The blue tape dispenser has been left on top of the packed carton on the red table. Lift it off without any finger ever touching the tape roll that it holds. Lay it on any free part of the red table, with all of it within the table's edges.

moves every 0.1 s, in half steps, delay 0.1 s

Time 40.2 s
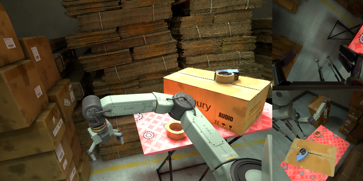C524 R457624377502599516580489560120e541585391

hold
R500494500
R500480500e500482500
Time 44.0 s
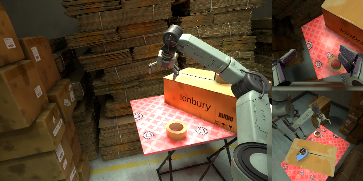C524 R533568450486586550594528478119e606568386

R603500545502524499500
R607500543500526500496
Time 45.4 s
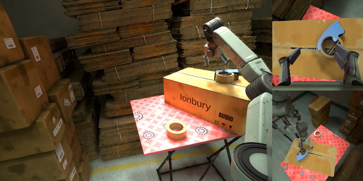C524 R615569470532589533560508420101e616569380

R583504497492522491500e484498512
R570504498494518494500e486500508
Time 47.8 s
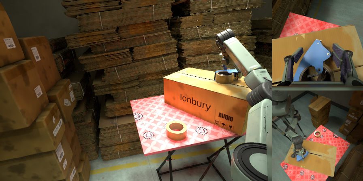C524 R640583471542588521544501410083e620578382

R500500500500500500460
R500500500500500500490
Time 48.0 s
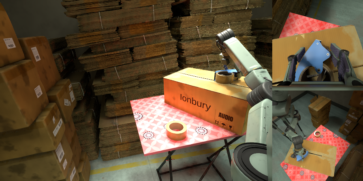C524 R640583471542588521544501410076e620578382

R500500500500500500490
R500500500500500500490
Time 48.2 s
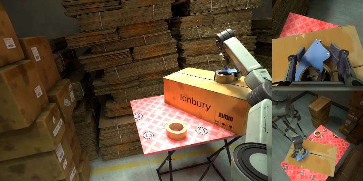C524 R640583471542588521544501410076e620578382

hold
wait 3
R498486501501498502500
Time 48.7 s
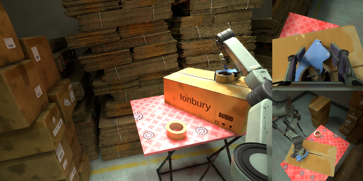C524 R640583471542588521544501410076e620578382

R494472501504494503500
R481458504510490506500
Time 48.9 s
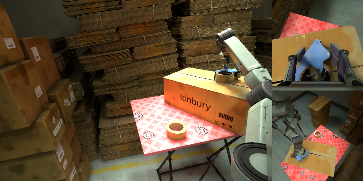C524 R640582471541589522545501411076e620578382

R470450503514486508500
R448444506515480510500
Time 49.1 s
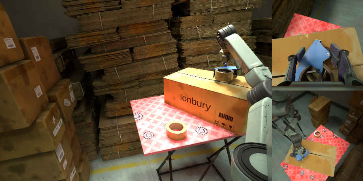C524 R638577471538588527549506413076e619576381

R429448508516476512500
R407456511519472513500
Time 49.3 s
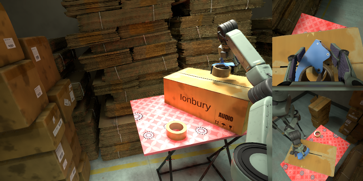C524 R632571472532588535555513417076e620574380

R395464513518472511500
R390474513513472511500
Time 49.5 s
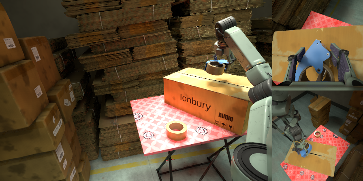C524 R621567473524586544562521425076e620574380

R386484514509472509500
R385492512507472508500e484498512
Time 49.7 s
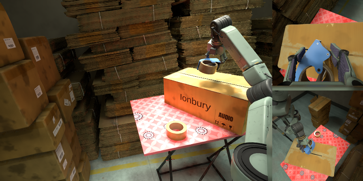C524 R609564475517585550569526433076e619575381

R385500512505474504500e479494512
R384506510501474502500
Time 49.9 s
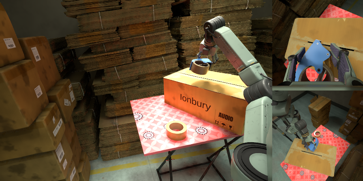C524 R600564476512584553573528438076e617575383

R385514512500476500500
R388522513500476500500
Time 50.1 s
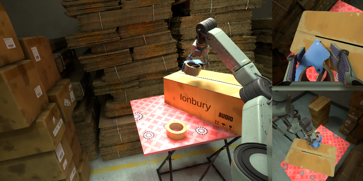C524 R584565477505584554580529448076e614575385

R391528511501476497500
R391534511501476497500
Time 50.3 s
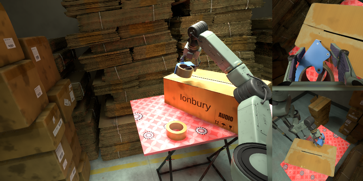C524 R573568479501584555585529455076e610576387

R396540510498478497500
R400548510498478497500
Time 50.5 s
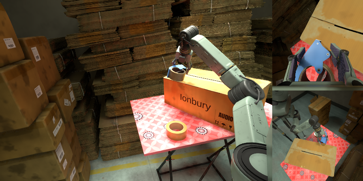C524 R561572480498584555589527462076e606577390

R402552509499476494500
R408560508498478492500
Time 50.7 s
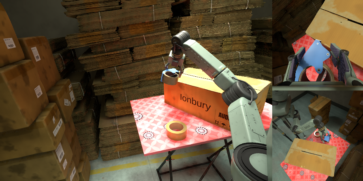C524 R553576481496584554591525468076e601580393

R410568507495478491500
R417574508497478490500
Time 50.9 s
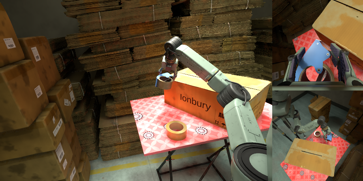C524 R540584482494585552595521477076e597582395

R422582507496478489500e457540522
R430586505496480489500
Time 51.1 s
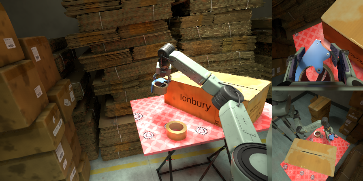C524 R531592483493586551597517485076e593585397

R438590505496480489500
R449596503496480489500
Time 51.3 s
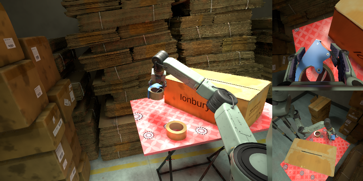C524 R524602483494587549599512492076e588590400

R460594502496480489500
R469588502499482489500
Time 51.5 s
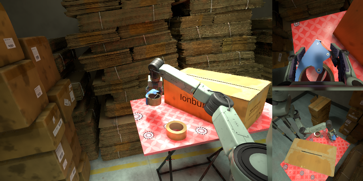C524 R519613484494588547600507499076e586594401

R480574502500484491500
R488566500499488494500
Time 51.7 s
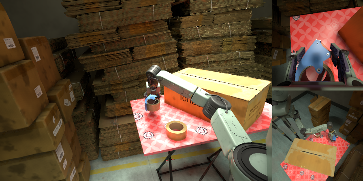C524 R516622484495588547600503505076e584599402

R493552499499492498500
R497542499500496500500
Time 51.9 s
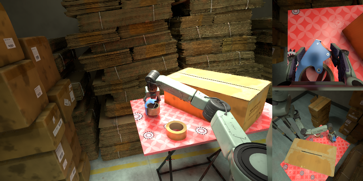C524 R515629484495588546600501509076e584602402

R500530500
R500516500
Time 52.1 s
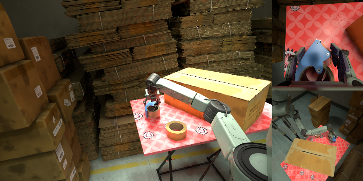C524 R514633484494588547599501511076e585605402

hold
hold
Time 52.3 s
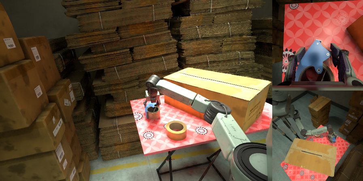C524 R514634484494588546599501511076e586606402

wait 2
R502500499
R502504499
R500508500
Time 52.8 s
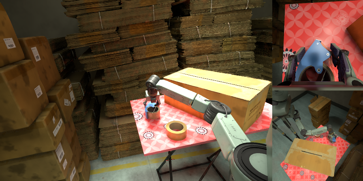C524 R514634484494588546599501511076e586606402

R499510498
R499510498
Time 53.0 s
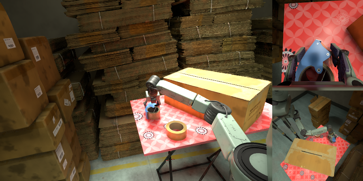C524 R514635484494588546599501510076e586607402

R500510500
R500514500
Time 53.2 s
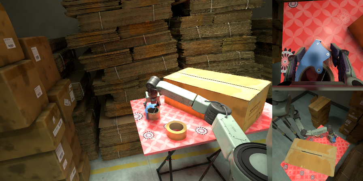C524 R514636484494588547599501510076e586607402

R500498500
hold
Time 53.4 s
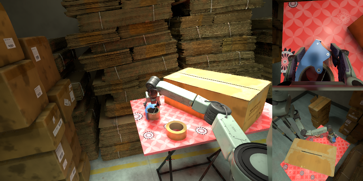C524 R514636484494588547599501510076e586607402

hold
hold
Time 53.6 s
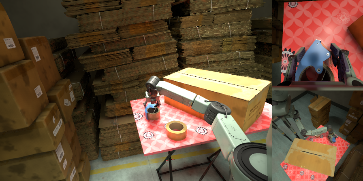C524 R514636484494588546599501510076e586607402

hold
hold
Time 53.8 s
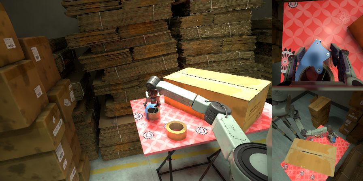C524 R514636484494588546599501510076e586607402

R500500500499500498524
hold
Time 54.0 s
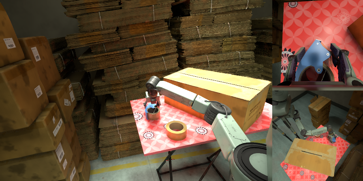C524 R514636484494588546599501510076e586607402

hold
hold
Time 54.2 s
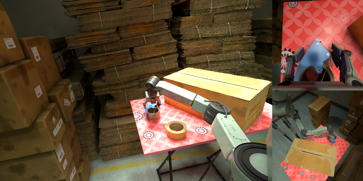C524 R514636484495589546599500511087e585607402

hold
hold
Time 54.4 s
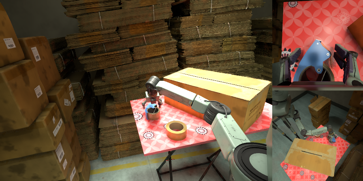C524 R514636484495589546599500510100e585607402

R501492497
R502476492
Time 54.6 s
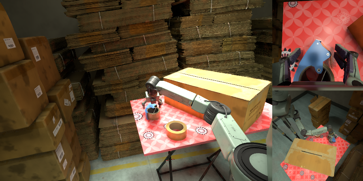C524 R514636484495589546599500510100e585607402

R501456486
R503440480
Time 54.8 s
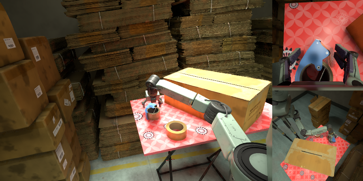C524 R515633483495589546599500510100e586606402

R502430476
R505426472
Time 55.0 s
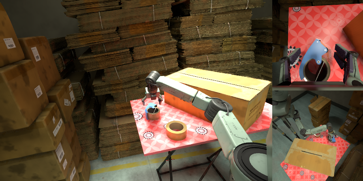C524 R515626481495588546599500510100e586603401

R506428469
R507442468
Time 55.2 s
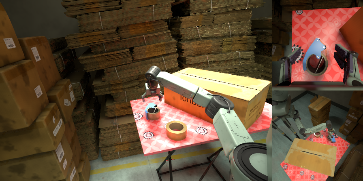C524 R515620478495588546599500511100e587598401

R507456468
R508470473
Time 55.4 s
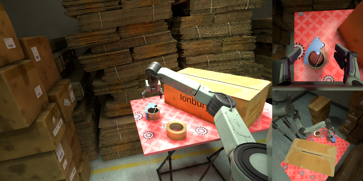C524 R516612474495588546599500511100e588595400

R505482481
hold
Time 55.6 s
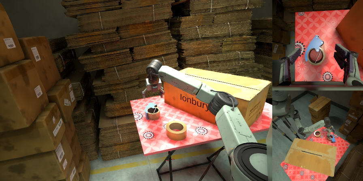C524 R517609471495588546599500511100e590594400

hold
hold
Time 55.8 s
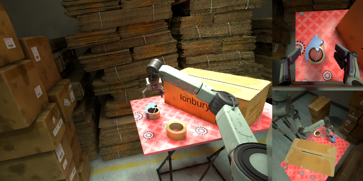C524 R517608471495588546599500510100e590593400

hold
hold
